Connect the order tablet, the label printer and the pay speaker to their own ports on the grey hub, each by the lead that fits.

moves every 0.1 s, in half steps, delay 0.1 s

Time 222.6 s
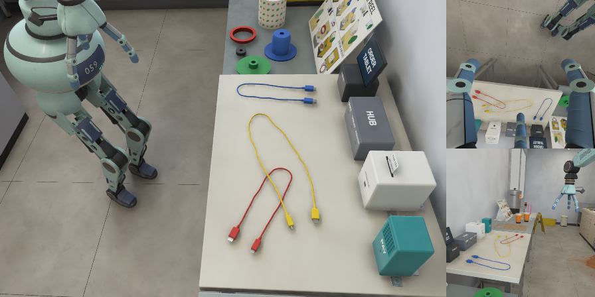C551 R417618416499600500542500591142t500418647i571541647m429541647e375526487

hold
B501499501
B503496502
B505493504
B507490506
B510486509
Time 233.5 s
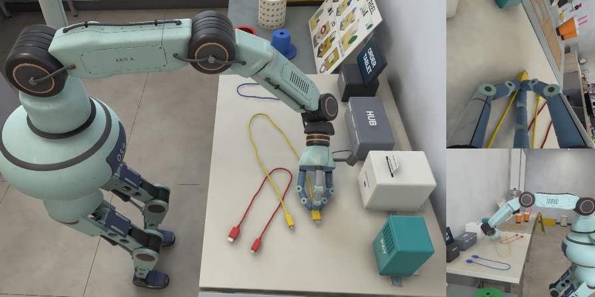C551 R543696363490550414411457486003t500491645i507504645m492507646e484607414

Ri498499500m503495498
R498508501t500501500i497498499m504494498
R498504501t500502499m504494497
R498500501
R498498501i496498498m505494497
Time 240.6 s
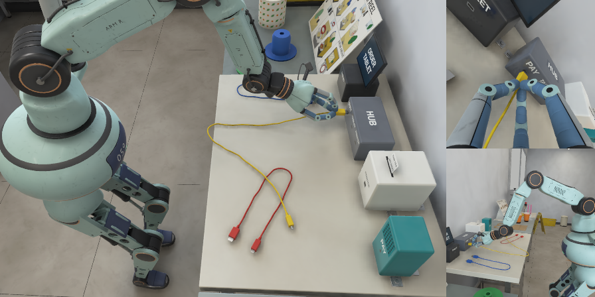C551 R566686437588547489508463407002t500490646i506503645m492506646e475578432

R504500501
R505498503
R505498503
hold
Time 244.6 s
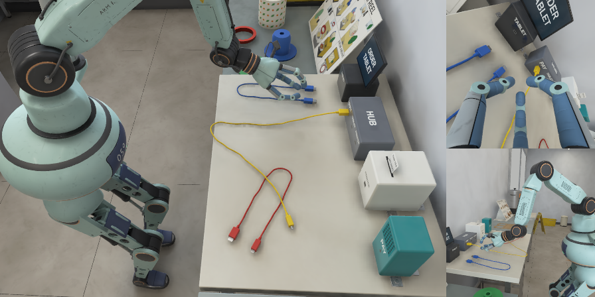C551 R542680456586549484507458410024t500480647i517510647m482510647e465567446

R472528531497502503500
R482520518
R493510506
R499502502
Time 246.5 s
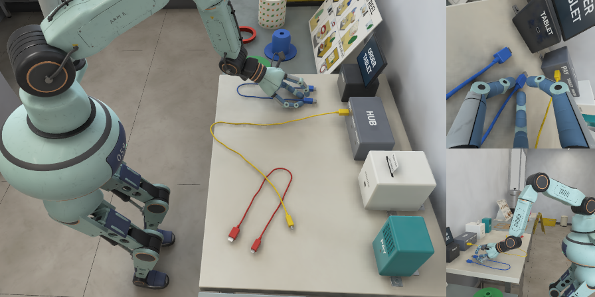C551 R548695461585550482507457410023t500481646i517510647m484511646e469582452

R500506500
Rt500498501
Rt500497501
Rm497498501
Rt500503501i495497500m502496501
R499504498
R499500498t500504501m504496500
Rt500505500i495497499m504496499
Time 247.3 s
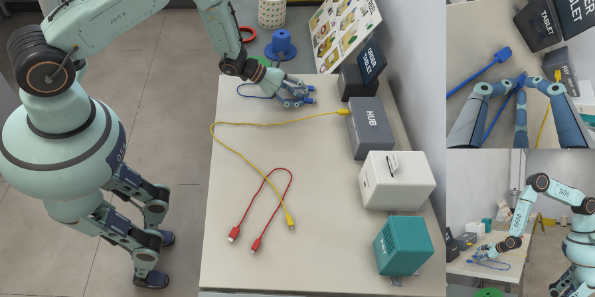C551 R548695461585550482507457410016t500485647i514508647m486509647e469582452

R502500499t500501499i498499499m501498499
R500502500t500504498i494497497m505496497
R500504500t500502500i498499500m503498500
R500506500t500503499i497499499m503498499
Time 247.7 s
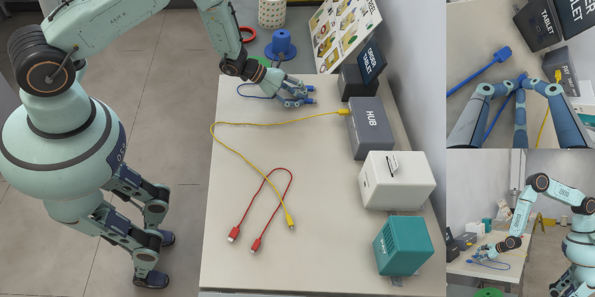C551 R548695461585550482507457410007t500488646i509505645m490506645e469583452

R500506500t500503499i497499499m503498499
R500508500t500504499i496498498m504497498
R500510500
Rt500503499m503496498
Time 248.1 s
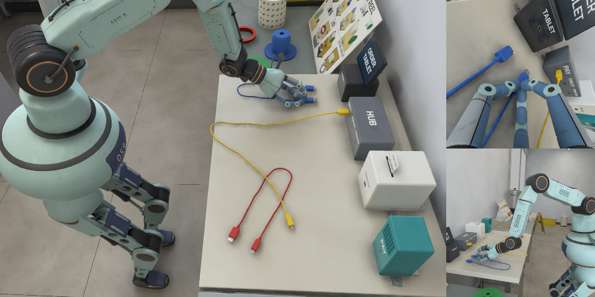C551 R548696461585550482507457410003t500491645i507504645m492507646e469583452

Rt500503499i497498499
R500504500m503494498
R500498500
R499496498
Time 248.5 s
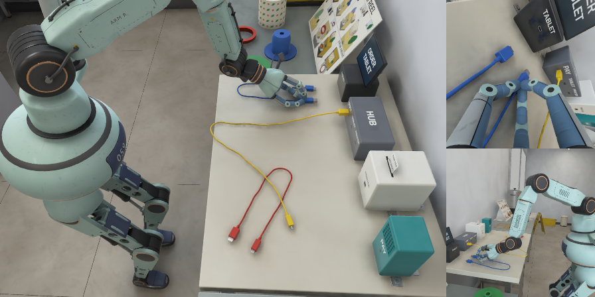C551 R548696461585550482507457410002t500492646i507504645m492508646e469583452

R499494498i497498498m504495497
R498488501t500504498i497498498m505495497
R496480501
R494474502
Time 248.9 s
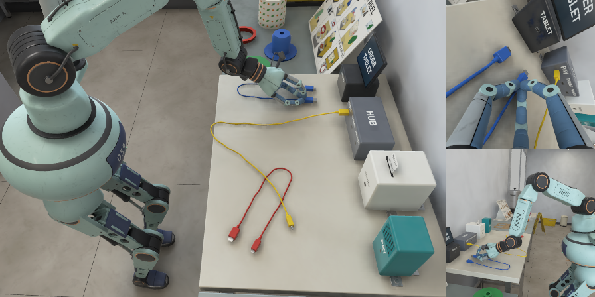C551 R548694461585550482507457410002t500491646i506504645m492507646e469582452

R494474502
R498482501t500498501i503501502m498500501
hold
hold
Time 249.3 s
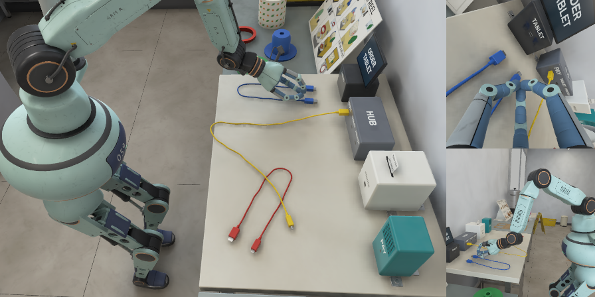C551 R547689461585550483507457410002t500491646i507504645m492505646e467577451

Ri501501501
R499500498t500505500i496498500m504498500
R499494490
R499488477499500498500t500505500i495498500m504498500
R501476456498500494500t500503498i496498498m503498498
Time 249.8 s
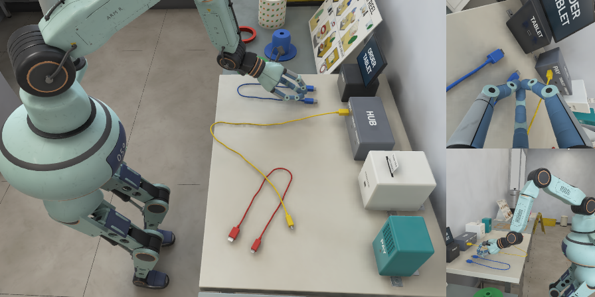C551 R547688459585550482507457410000t500493647i507504647m493504647e467577451

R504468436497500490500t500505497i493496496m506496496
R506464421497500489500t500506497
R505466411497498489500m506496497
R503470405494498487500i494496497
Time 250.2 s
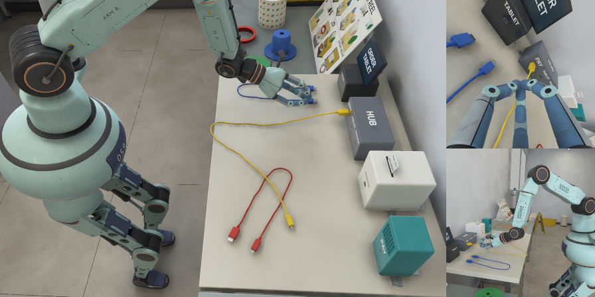C551 R548681445588543482504454411000t500493647i506504647m493504647e468572443

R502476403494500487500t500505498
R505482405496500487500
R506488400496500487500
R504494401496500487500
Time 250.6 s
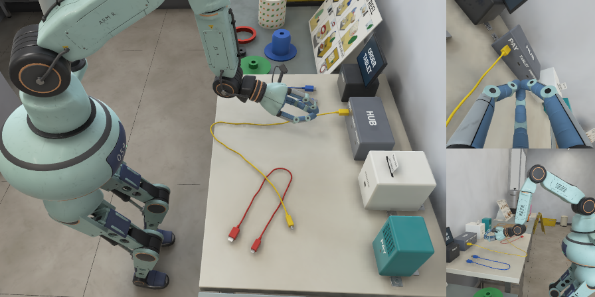C551 R549676423592534481500451413000t500493647i506504648m493504647e471569430

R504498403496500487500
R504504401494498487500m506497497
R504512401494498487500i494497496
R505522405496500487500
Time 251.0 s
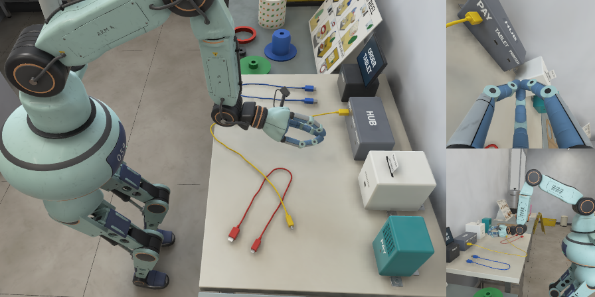C551 R549676402595524481497448415000t500493647i506504648m493504647e475573415

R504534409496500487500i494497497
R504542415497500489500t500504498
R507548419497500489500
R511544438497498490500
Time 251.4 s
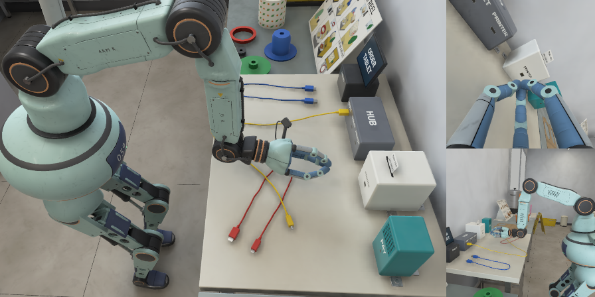C551 R550683382597515481492447416000t500493647i506505648m493504647e479585399

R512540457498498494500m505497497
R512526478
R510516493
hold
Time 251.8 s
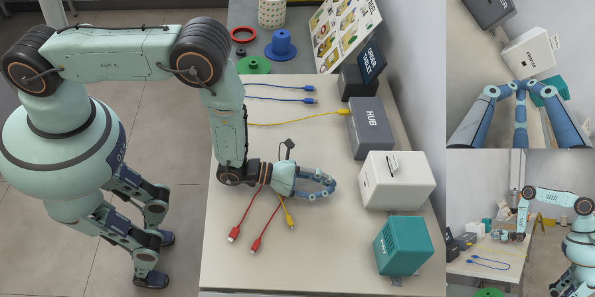C551 R553690374598511482491446416000t500493647i506504648m493504647e480596391

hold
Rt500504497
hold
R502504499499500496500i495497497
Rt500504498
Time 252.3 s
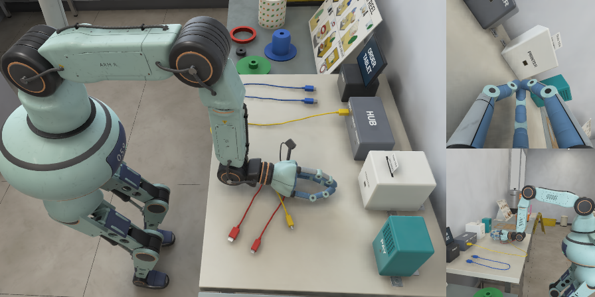C551 R553691374598512482491446416000t500493647i506504647m493504647e480596391

hold
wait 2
R499494511t500502498i496498497m504498497
R497482524499500498500t500496499i502502499m498501499
R492464544501500502500t500489500i509506500m491505500
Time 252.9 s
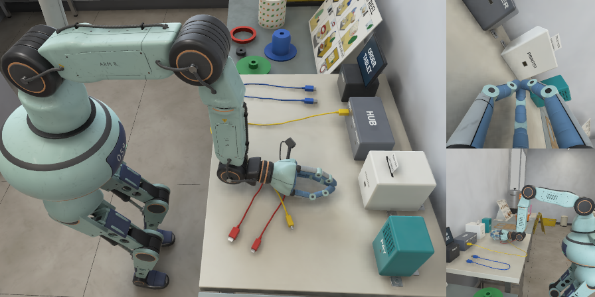C551 R553690375597513482491446416000t500492647i506504647m493504647e480596391

R487448560502502506500t500487500i511507500m489507500
R484442574502502508500
R483450582503500510500m495503500
R482466593503500511500t500499500i502501500
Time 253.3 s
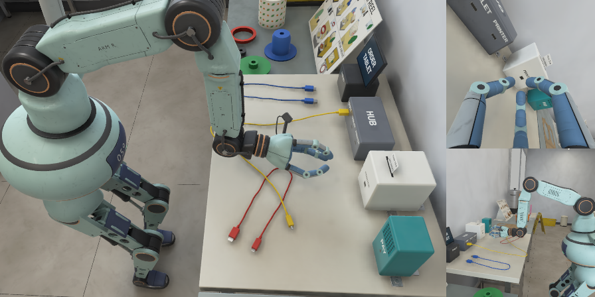C551 R550679389597518481493447416024t500480646i516510647m483510646e479583401

R481482598505502511500i501500500
R479492602506502513500t500501500i500499500
R479498604504502513500
R480498606504500513500
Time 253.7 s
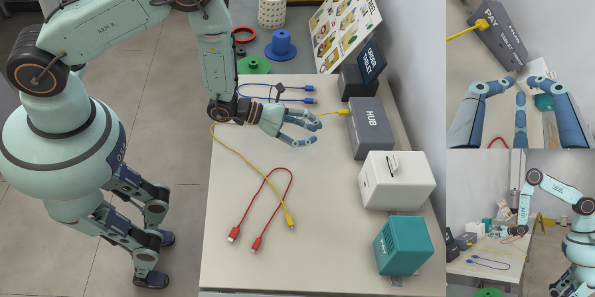C551 R546675411594527481497449414025t500480646i518511647m482511646e475572418

R479500604504500513500
R479502604504502513500
R479506604504502513500
R480516602506500513500
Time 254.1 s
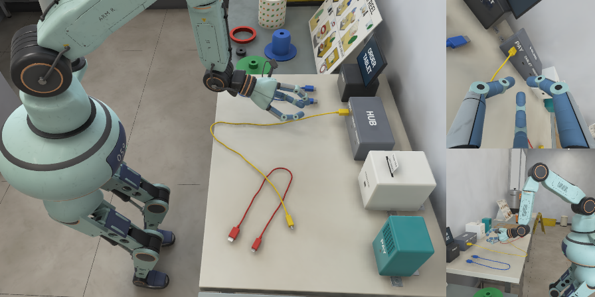C551 R541676434591537481501452412025t500480646i517510647m482511646e469568435

R483528597506500513500
R485538588504500513500
R487542575503500511500
R490530551
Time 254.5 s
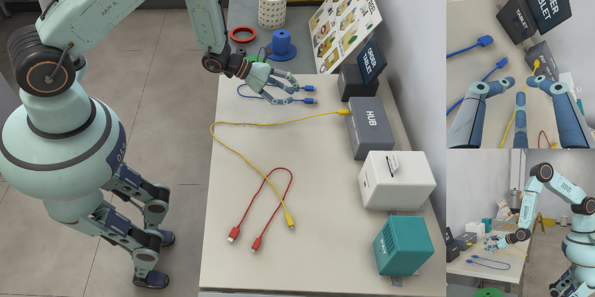C551 R537683455587546482505455411025t500480646i517510647m482511646e465569448

R493520531501500504500
R498508513
hold
R500500500
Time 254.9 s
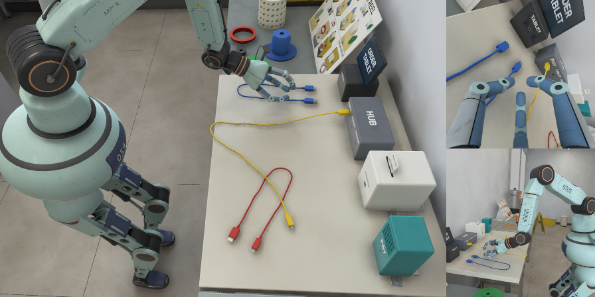C551 R536687461586548482506456410025t500480646i517510647m482511646e464573454

hold
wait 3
R515504500501500502500
R532508501
R546514501501498502500
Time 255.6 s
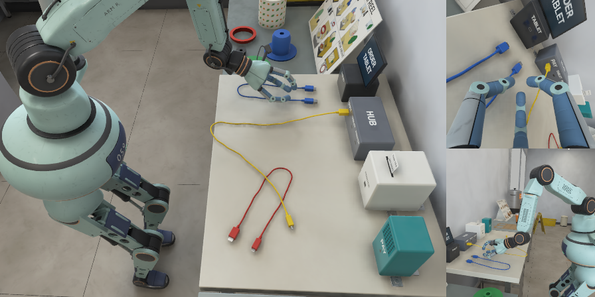C551 R538687461585549482506456410025t500480646i517510647m482511646e464573453

R552520501502496501500
R540528501
R523532499501498502500
R511526501
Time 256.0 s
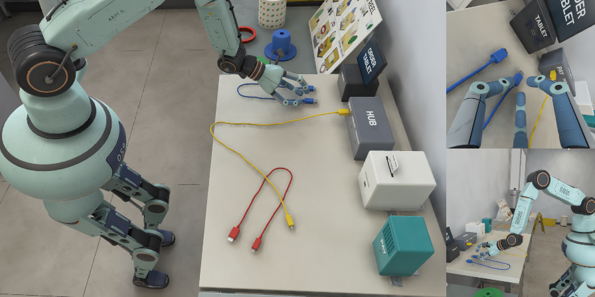C551 R548692461585550484508457410025t500480646i517510647m482511646e468579451

R504516501
R500510500m500499500
R499508498
hold
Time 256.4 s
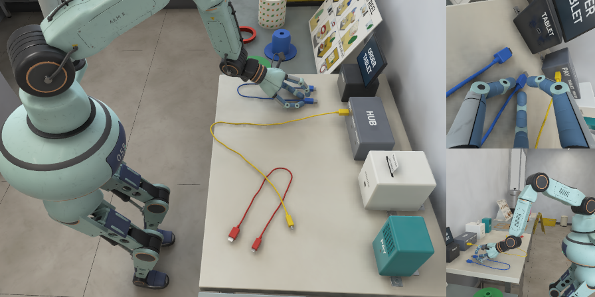C551 R549695461585550484509457410023t500482645i517510647m484512646e469582451

Rt500497502m498497501
Rm497497501
Rt500496502
Rt500502502i496497500m502495501
R501504498t500503501m503495500
R501502496t500504501i495497500m504495500
Rt500505500i495497500m505496500
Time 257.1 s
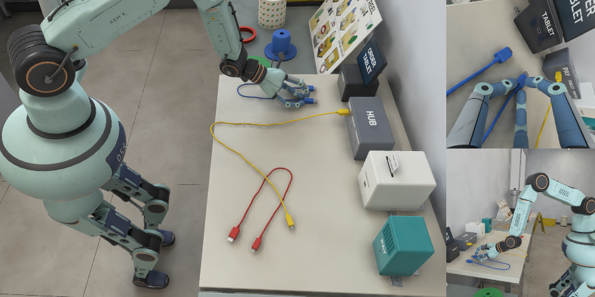C551 R549695461585550485509457410015t500485647i514508647m487509647e469582451

R499502498i495497500m504497500
R500504500t500503499i496498498m503498498
R500504500t500504498i495498497m504497497
R500506500m504496497
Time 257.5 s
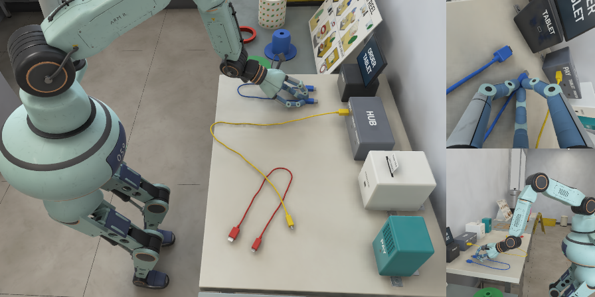C551 R549695460585550484509457410006t500489646i509505646m491507647e470582451

R500508500i497499499m504496498
R500510500t500503499
R499512498t500503499i498498499m504495498
Rt500503499i497498499m504494497
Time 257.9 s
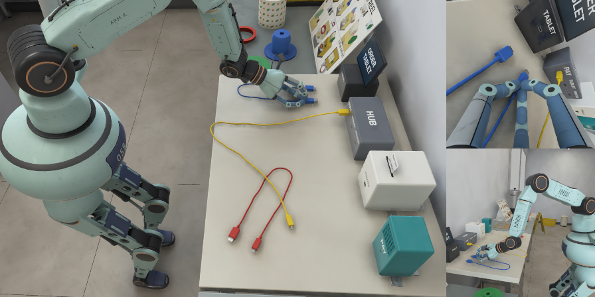C551 R549696461585550484509457410003t500492645i507505645m493508646e470583451

R501510498i497497498m505493497
R501504498
R501500498
R499498498
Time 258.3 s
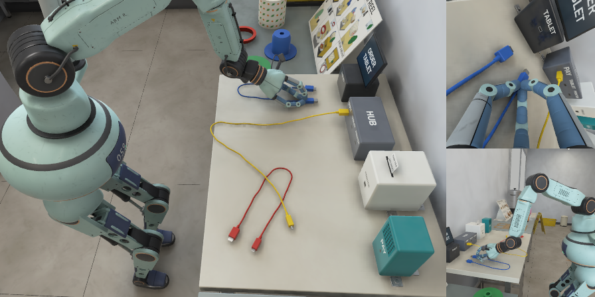C551 R549696461585550484509457410002t500492646i507504645m493508646e470583451

R499496498
R498488501
R496480501
R494474502t500502499i499500500m503496498
